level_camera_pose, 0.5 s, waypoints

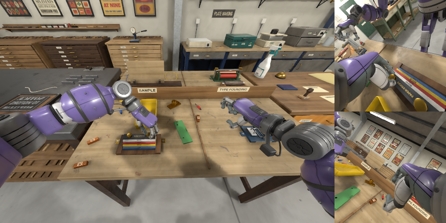R 230 311 327, -25 79 56, -32 -62 72, 28, tips 16 17 107, 16 76 108, 6 43 74, -10 40 66. L -85 421 316, 1 100 0, -92 1 40, 13, tips 16 -32 124, 25 -60 125, 5 -59 125, -10 -43 56. Base. Head 0 42. Camera 1364, 0 67 74, 100 0 0
R557578332475579556468438572028t500500500i500500500m500500500r500500500 L479605329501600500408501540013t500500500i500500500m500500500r500500500 B500500500 E500500

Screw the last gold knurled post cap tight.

R558578332475579556468438572028r500500499 L479606328500600499420501560000t496465483i496519492m500515492r500501501
